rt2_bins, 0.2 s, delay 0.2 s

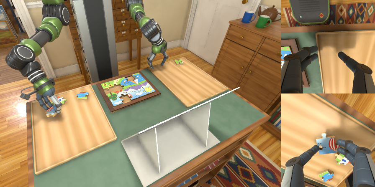R 462 -389 54, 7 -4 -100, -83 -55 -3, 46, tips 0 -32 145, 12 32 147, -12 32 147. L 372 218 53, -2 -2 -100, 14 99 -2, 52, tips 0 35 145, 12 -34 146, -12 -34 146. Base. Camera 1061 -284 585, -64 36 -68, 48 88 2

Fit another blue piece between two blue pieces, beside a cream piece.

0 133 152 129 113 123 205 191 128 128 128 128 128 128 128 128 128 125 167 125 128 127 118 149 128 128 128 128 128 128 128 128 128 128 128 128
